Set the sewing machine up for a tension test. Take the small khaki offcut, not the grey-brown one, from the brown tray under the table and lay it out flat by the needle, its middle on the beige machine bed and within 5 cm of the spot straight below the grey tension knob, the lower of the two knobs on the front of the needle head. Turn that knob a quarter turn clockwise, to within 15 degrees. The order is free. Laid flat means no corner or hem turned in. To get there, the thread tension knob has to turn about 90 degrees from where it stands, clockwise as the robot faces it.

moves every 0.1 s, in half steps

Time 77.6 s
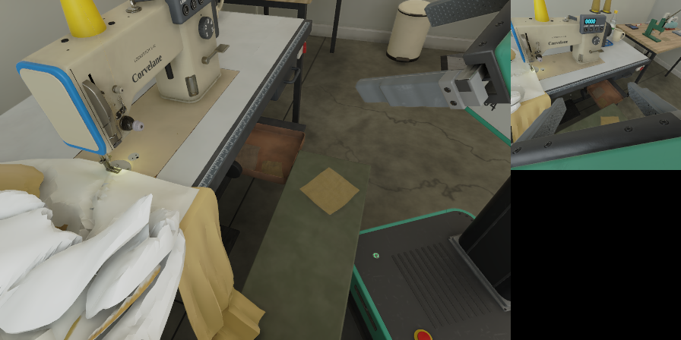C546 R536538329458550576569464563110e606449317

hold
R498506507497504502500
R495516519492510506492
R488532540486520511500
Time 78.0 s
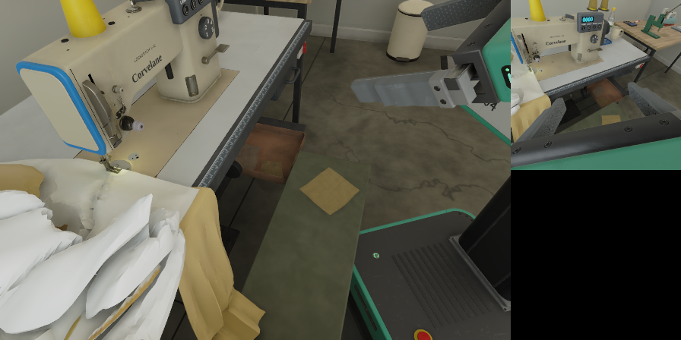C546 R536540331459551576572467561108e605449317

R482548559478530514486
R480560576473538518500
R482568585470542520493
R484572591471544522500
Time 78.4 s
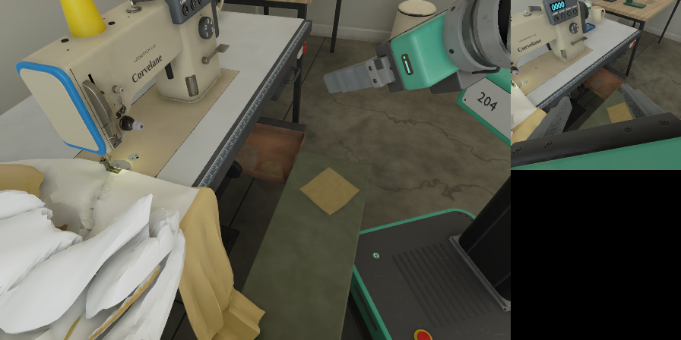C546 R532551346472560575589486544089e600449321

R487574591473544521494
R490576591473544521500
R492578592471544522494
R495578589471544522500
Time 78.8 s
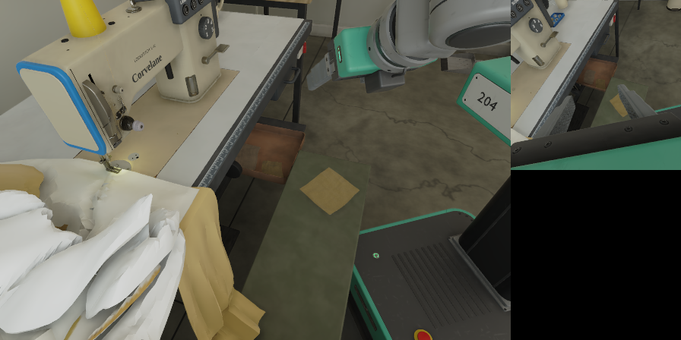C546 R530566363485570570598504517077e592450328

R497580588471546522493
R497580585473546524500
R501580583473544524494
R501580580473544524500
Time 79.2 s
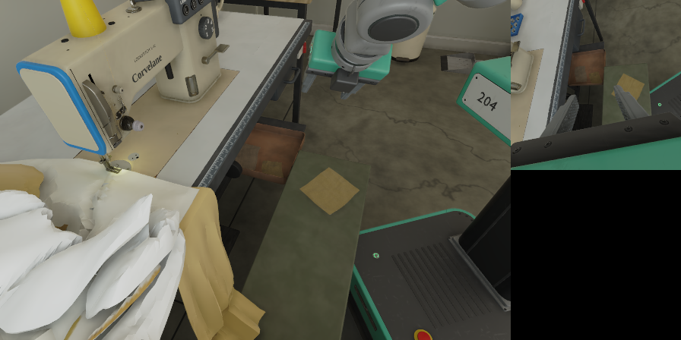C546 R529579377493579561598517489064e585453337

R501580577473544524494
R500578576474544525500
R499576574475542527495
R498574572475542527500
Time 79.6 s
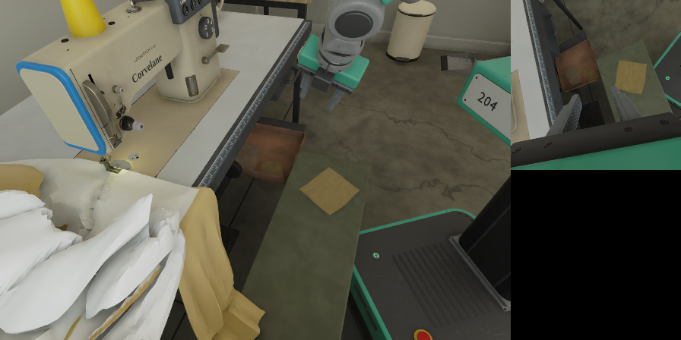C546 R529594392496587548586527457053e577457348

R495572572474542528494
R494570570474542528500
R494568570476544528494
R492568572478544530500
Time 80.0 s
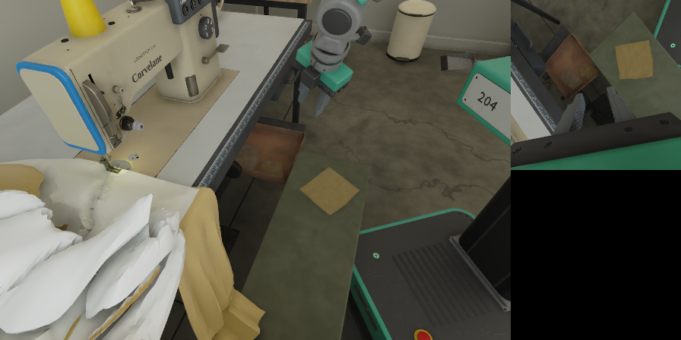C546 R528608405493594535565531430041e573463363

R492566575478542530494
R491564577477542533500
R489560577477542533500
R489560577477542533500
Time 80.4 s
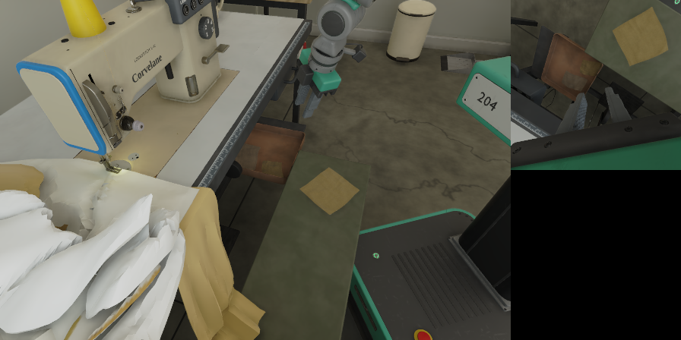C546 R526622421481596522532528409035e572472379

R490558579477540533500
R493560579477540533500
R494558580477540533500
R496558576477538533500
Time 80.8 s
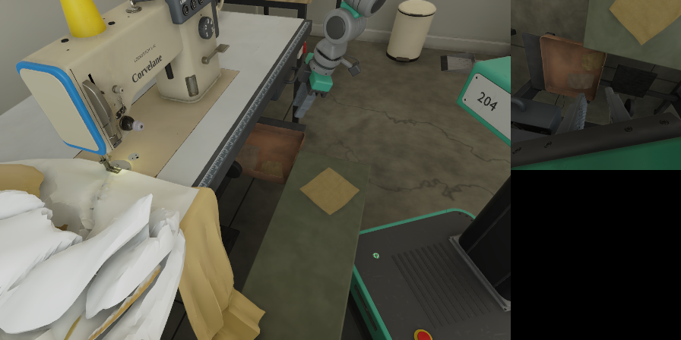C546 R524633436466593515501516401035e575484396

R496554574478536534500
R496548561480530530500
R497538545484524525500
R498522527489514516500
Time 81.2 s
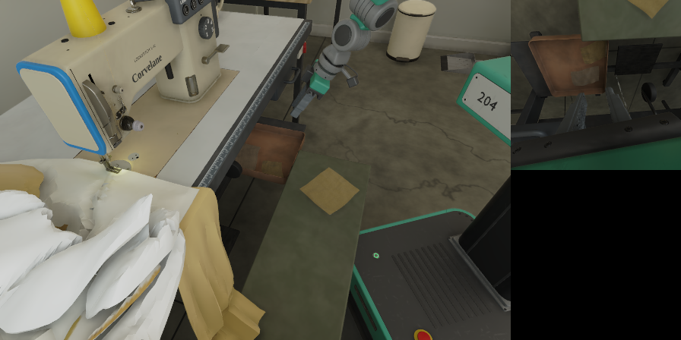C546 R524641446454588511482503402035e582498408

R499510511
hold
hold
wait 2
R500508500
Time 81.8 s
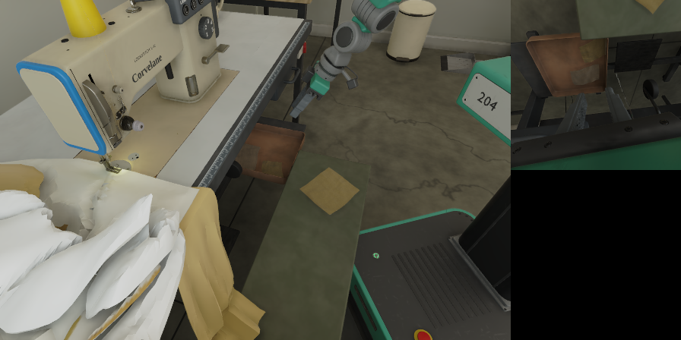C546 R523642448451587510479500402035e583501410

R500522500e498522504
R500536500e498534504
R502538499e500536503
R500532500e500532500
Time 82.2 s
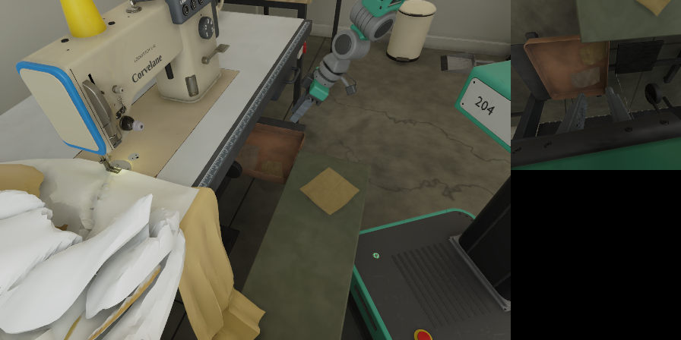C546 R523648448451587510479500402035e583506411

R500530500e500530500
R500528500e500528500
R500526500e500528500
R500526500e500528500
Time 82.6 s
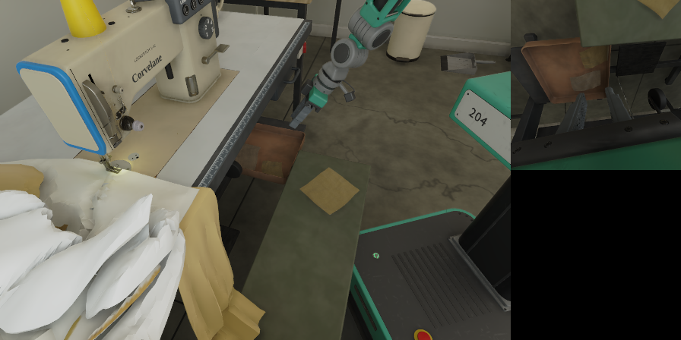C546 R523653448451587510479500402035e583511411

R502530499e500530500
R500530500e500530500
R500530500e500530500
R500526500e500528500
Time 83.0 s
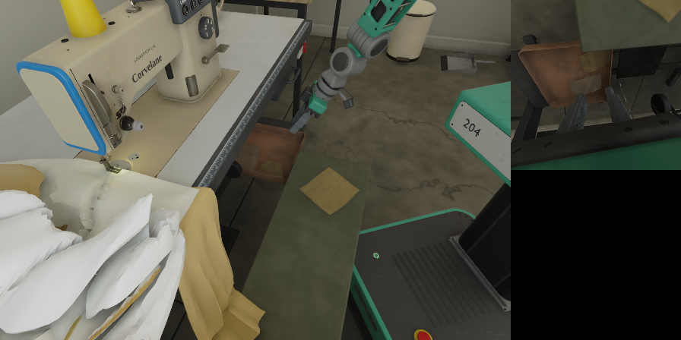C546 R524658448451587510479500402035e583517411

R500526500e500526500
R500524500e500524500
R500526500e498526501
R500520500e500520500
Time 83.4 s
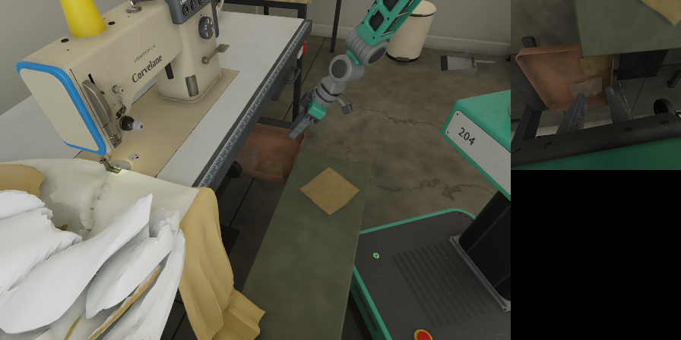C546 R523664448451587510479500402035e583522411

R500518500e500520500
R500518500e500520500
R500520500e500520500
R500520500e500520500
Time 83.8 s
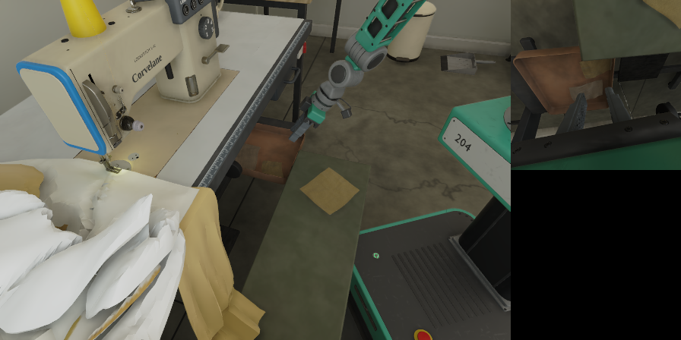C546 R524668448451587510479500402035e583525411

R500520500e500520500
R500520500e500520500
R500518500e500520500
R500516500e500516500
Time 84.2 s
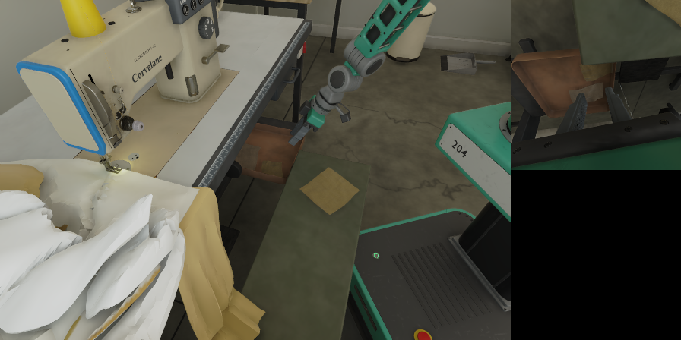C546 R523671448451587510479500402035e583529411

Re502510499
hold
hold
hold
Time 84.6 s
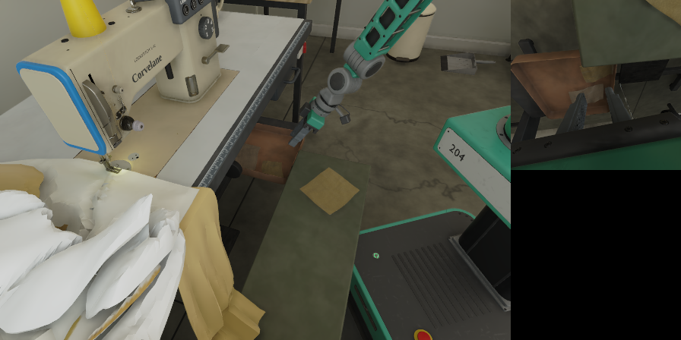C546 R524672448451587510479500402035e583530410

hold
R490514500499500498500
R478530501499500496500
R462556504500500493500
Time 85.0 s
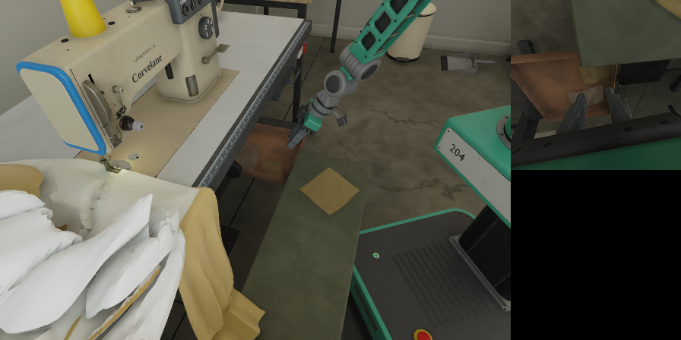C546 R521676448453588510479500402035e582533410

R448576505498500491500
R439592506499498488500
R434598506497498487500
R438598505497500487500
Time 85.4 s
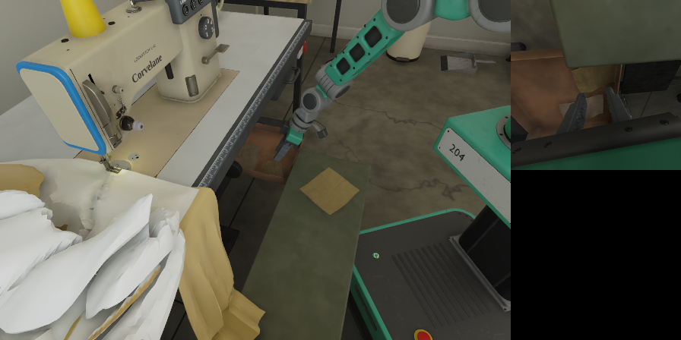C546 R510693449459591508481500402035e574551408

R444598505497500490500
R462588504500500493500
R484572502
R497552502
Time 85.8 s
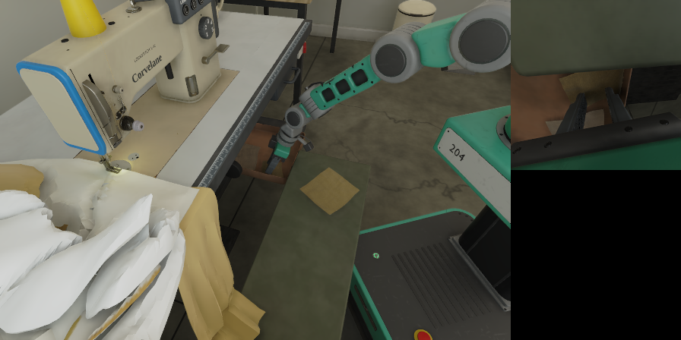C546 R504709449464593507481500402035e573575402

R500536500
R500520500
R503514498500500500497
R505514496500500500509
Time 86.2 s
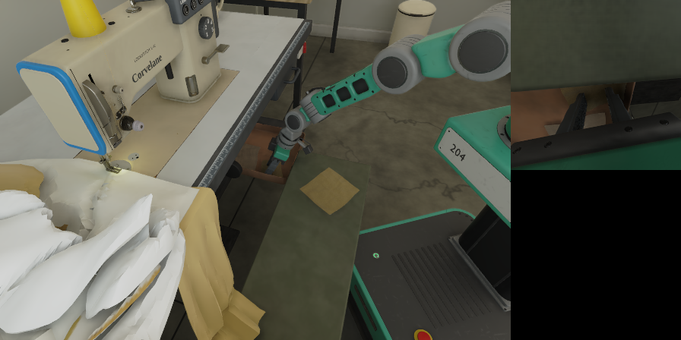C546 R503710450463593507481500402035e574581400

hold
hold
hold
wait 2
R505512494
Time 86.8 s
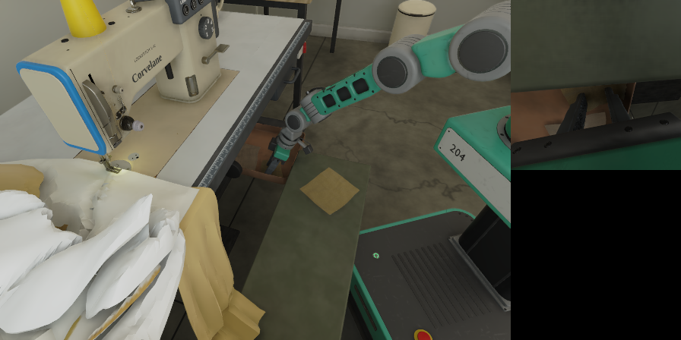C546 R503710450463592508481500402034e574581400

R505508494499500498490
R505508494499500498490
R505508496499500498490
R505508496500500500490
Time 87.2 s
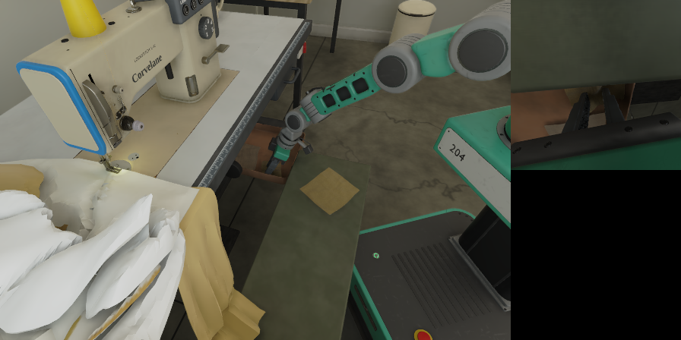C546 R503710450463593507481500402024e574580401

R505508496500500500490
R505508496499500498490
R505508496499500498490
R503508498499500498491
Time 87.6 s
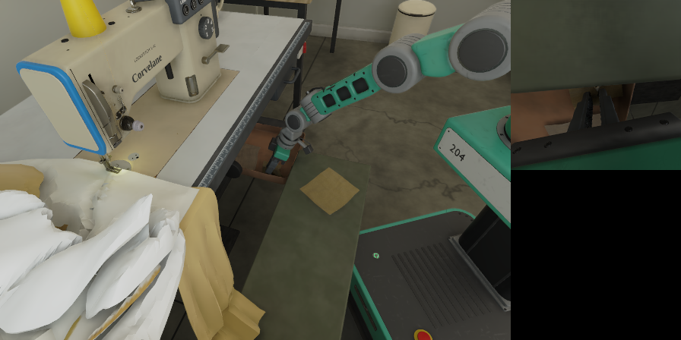C546 R503710450463593507481500402014e574580401

R505508496500500500493
R505508496500500500493
R505508496502500499493
hold
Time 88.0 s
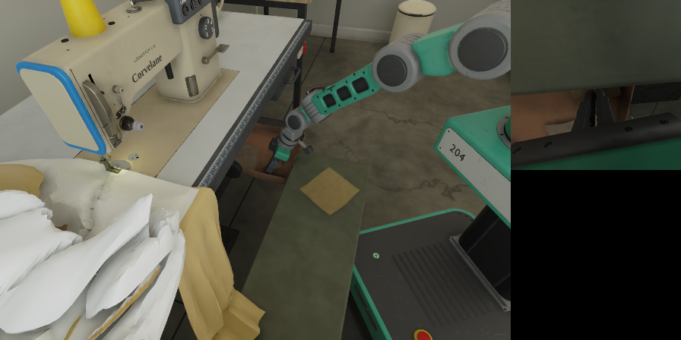C546 R503710450463592508481501402005e574580401

R502508496499500498500
hold
hold
R503508498499500498495
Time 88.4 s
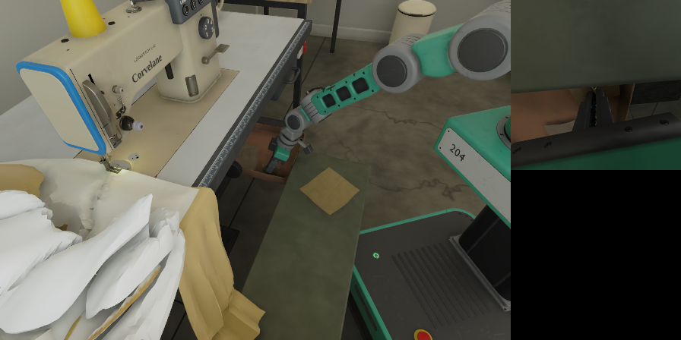C546 R503710450463593507481500402002e574580401

hold
hold
R505506496
R505494496
R503478498501500502500
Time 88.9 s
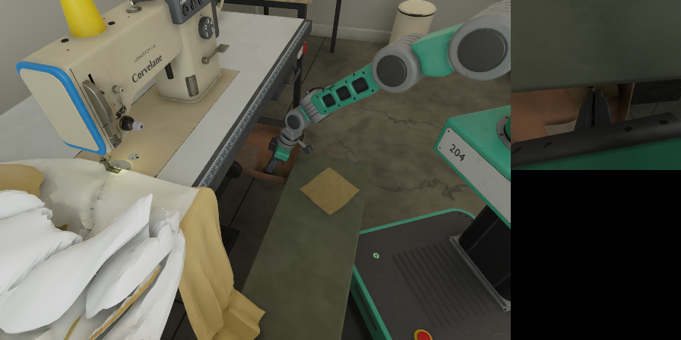C546 R503710450463593507481500402002e574579401

R502452499502500506500
R500432500503500510500
R500434500503500513500
R502450499503500513500
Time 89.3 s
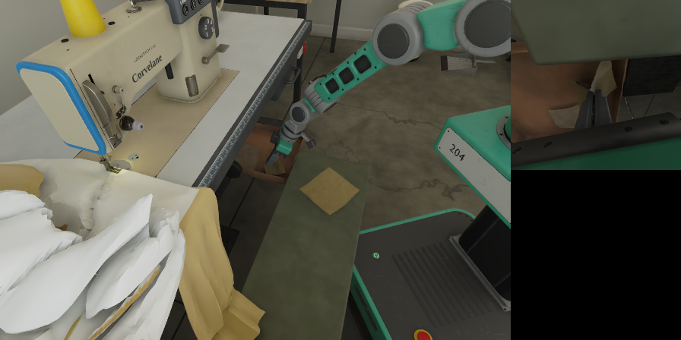C546 R503700450458590509480501402002e572564405

R502474499500500510500
R500488500
hold
hold
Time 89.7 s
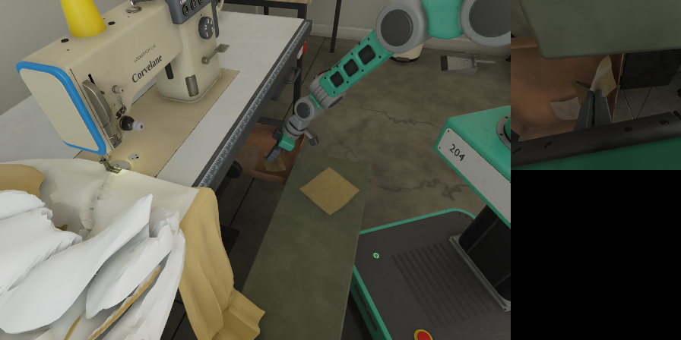C546 R503696449454588509480500402002e573561406

hold
R505484496501500502500
R510464493
R516432488501500504500
R519410483500502507500
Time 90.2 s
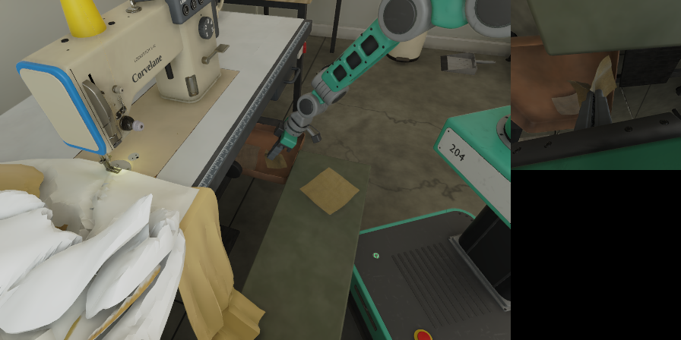C546 R505690448453587510480500402002e573553407

R525394473500502507500
R529390462500502507500
R529394450500502507500
R531400436500502507500
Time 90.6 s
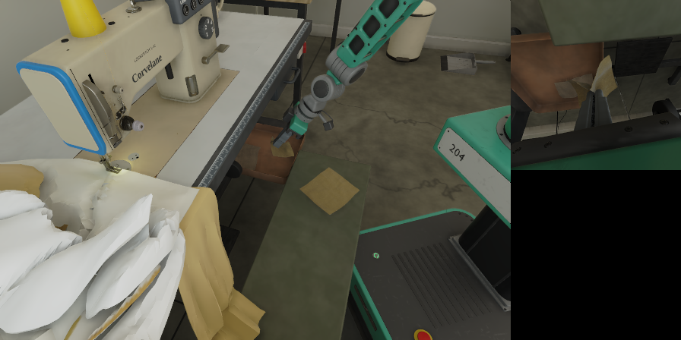C546 R510672443449585512479500402002e576530405

R531408423499504506500
R530414414501504504500
R525418410501506504500
R520418409501504504500
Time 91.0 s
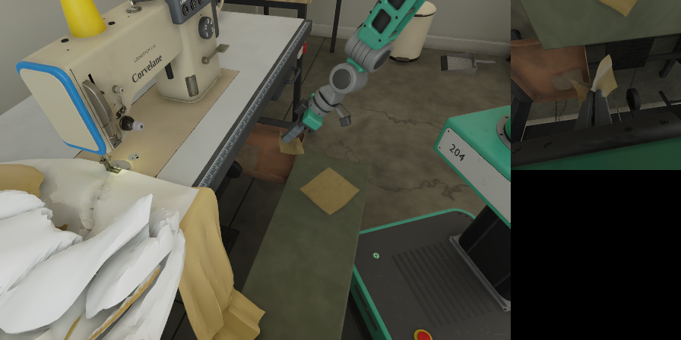C546 R516653427446583514475501403002e580511396

R515414411501504504500
R507410414501504504500
R499404420501506504500
R491400423499504506500
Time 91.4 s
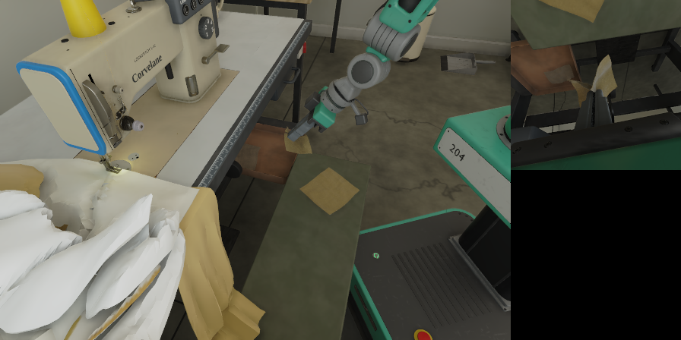C546 R518636411443581517472501404002e584494382

R485398428501504504500
R479398430501504504500
R474396434501504504500
R473396435501504504500
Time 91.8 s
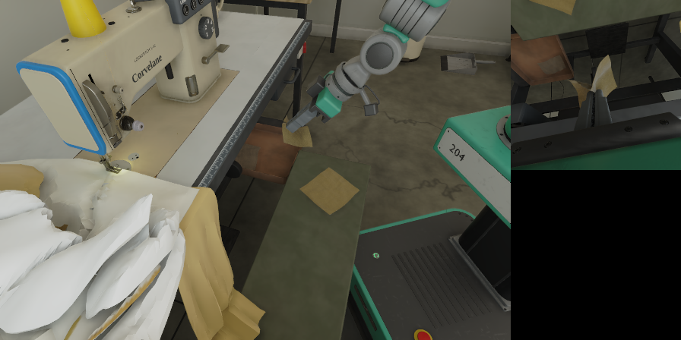C546 R516619399442579519470501405002e593481364

R470396438501504504500e566450429
R466396436501504504500
R454404437
R437416438501502504500
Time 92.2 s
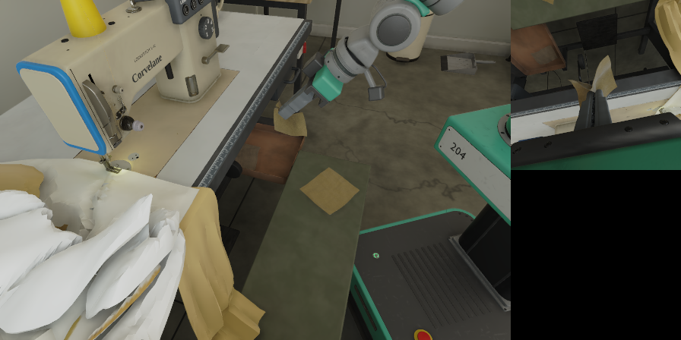C546 R509597386440577521467500406002e606473352

R416434443501504504500
R398454450501504504500
R387478461501502504500
R381496470
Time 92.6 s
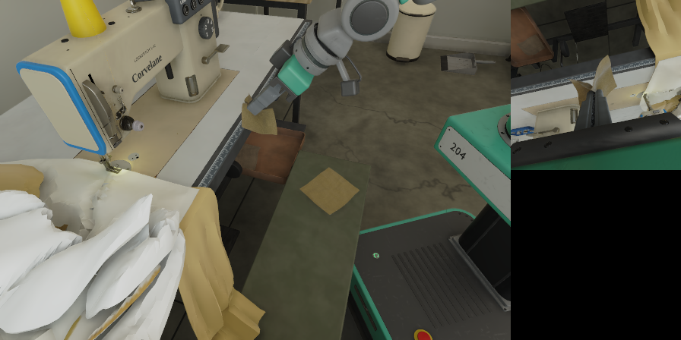C546 R492588376438575523465500406002e601473349

R379510477501502504500
R379518480
R383522482501502504500
R391522486
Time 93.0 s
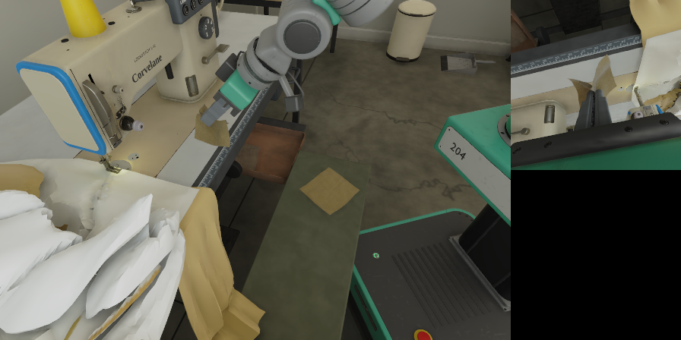C546 R472590372438575524464500407002e583481348

R414518490502500503500
R440512494
R469506496
R487502500500500503500
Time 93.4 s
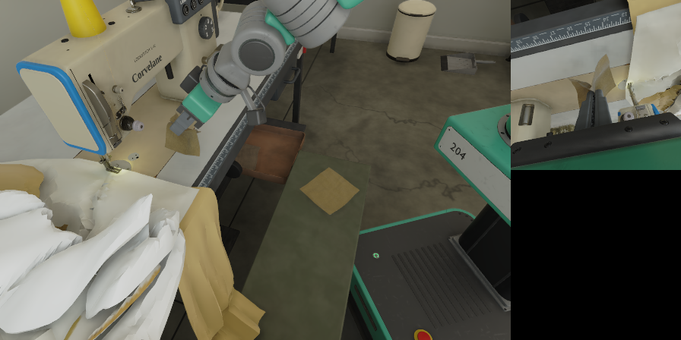C546 R456593369437574525464500407002e573487347

hold
hold
hold
R490508503
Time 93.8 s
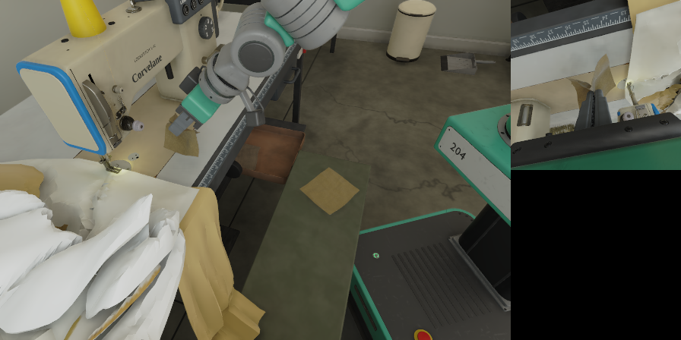C546 R456593369436573524464500407002e573487347

R477518503
R460530503500500497500
R450538503
R448540505499500498500
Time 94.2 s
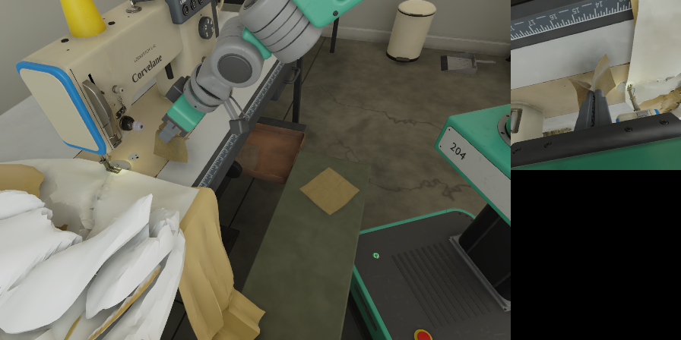C546 R449598370437574525464500407002e567493348

R451542505
R462538504
R476536501
R486532501
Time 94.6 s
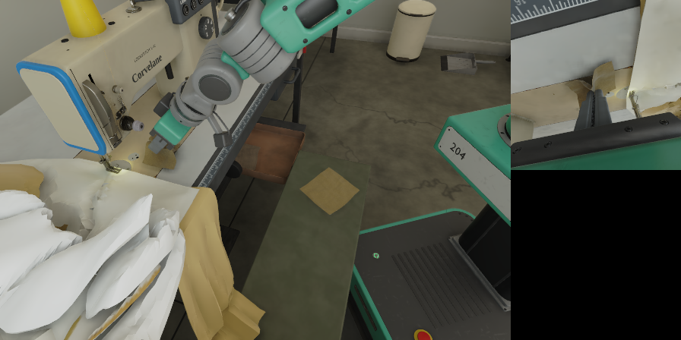C546 R442606370438574524464500407002e560501348

R491526502
R496516501
hold
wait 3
R502508499500500497539
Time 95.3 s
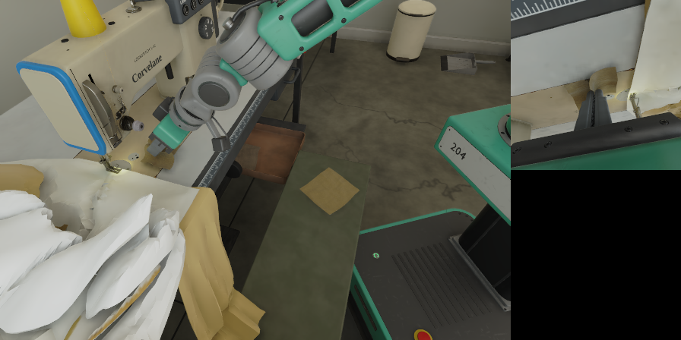C546 R440608370437573524464500407002e558503348

hold
hold
hold
hold
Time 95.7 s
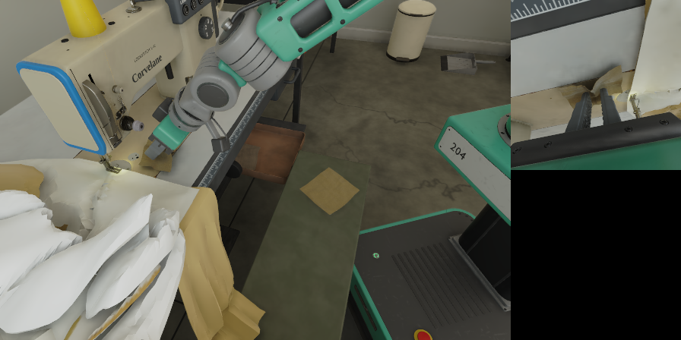C546 R440608370437574524464500407018e558503348

hold
hold
hold
R502502499
R506490498
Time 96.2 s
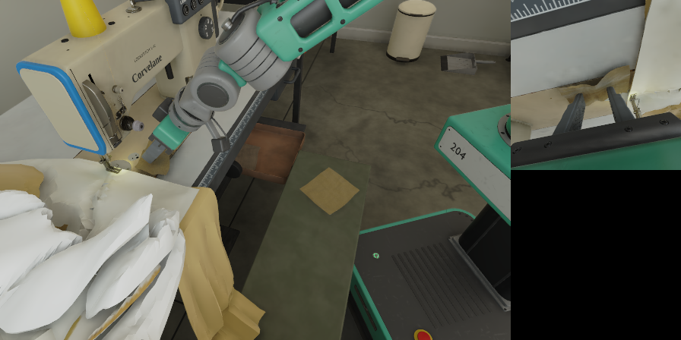C546 R440608370437574524464500407041e558503348

R509476495503498500500
R517464489512496506500
R525464483523492510500
R531472478531490514500
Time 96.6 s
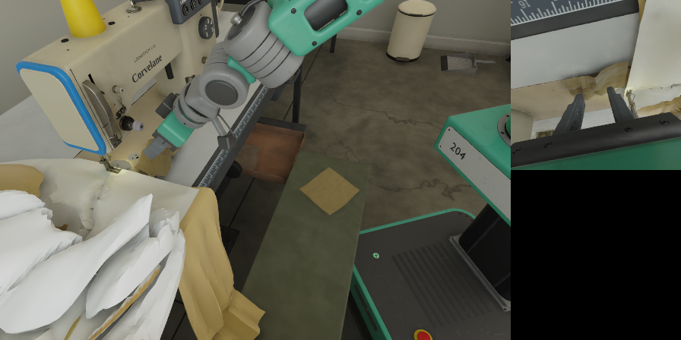C546 R443604369435571527466504406041e561499346

R530478477535490516500
R530482477535488516500
R529482475535488516500
R526478478536488518500
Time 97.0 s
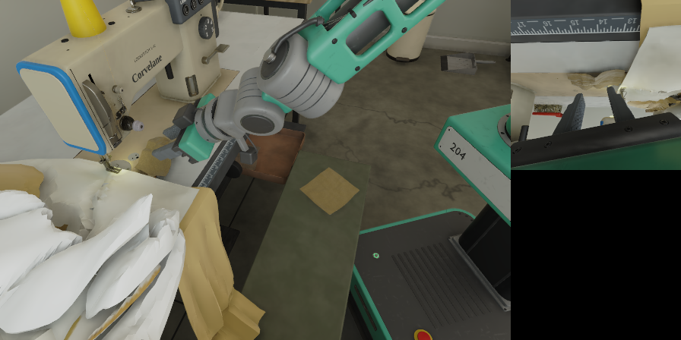C546 R449599365426558535472521406041e565496340

R521478481536490518500
R515478483536490518500
R510476487535490516500
R504474489533488517500
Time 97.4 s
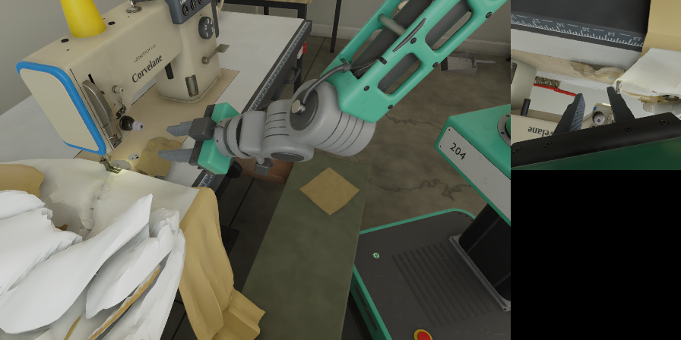C546 R453594361417538541475541412041e565499334

R501472492535488519500
R501474492536488518500
R500474490536490518500
R498472491533490517500
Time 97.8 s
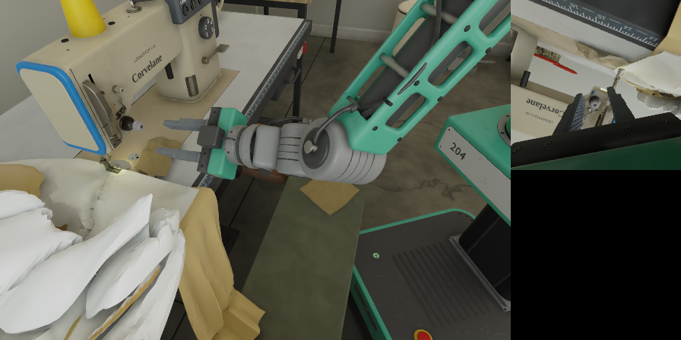C546 R453589359411519541476558422041e563504330

R498474491533490517500
R500476490529490515500
R501482492524492512500
R499490496513496507500
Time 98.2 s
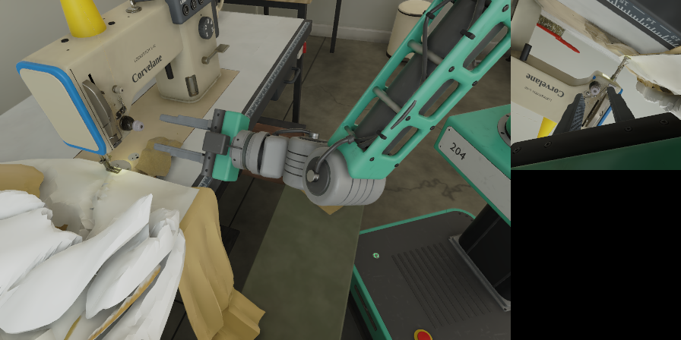C546 R453585357407503537475569432041e560511328

hold
R500500500501500502500
hold
hold
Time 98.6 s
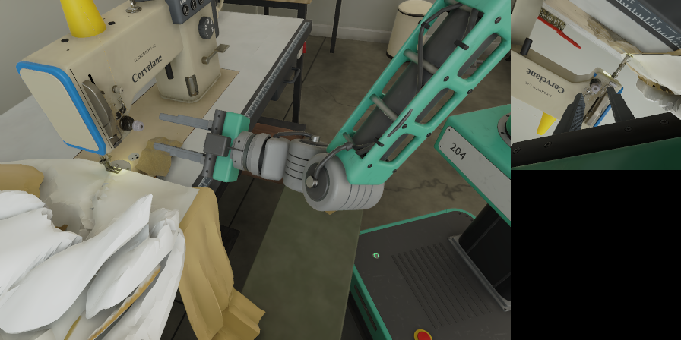C546 R453584357407500536474571434041e560512328

R489498506
R477498510
R465498517
R461500518
